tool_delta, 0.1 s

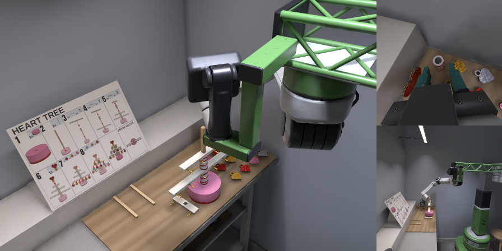R 104 875 1199, 18 71 69, 97 0 -25, 43. Base. Camera 962, -3 58 81, 100 4 0

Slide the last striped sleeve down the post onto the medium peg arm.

R500500502
